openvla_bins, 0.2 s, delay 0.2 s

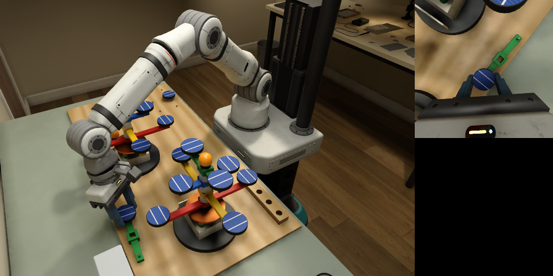R -199 183 764, 19 81 56, -35 59 -73, 48. Camera 1508, 0 -78 -63

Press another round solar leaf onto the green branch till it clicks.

128 128 128 127 128 128 140
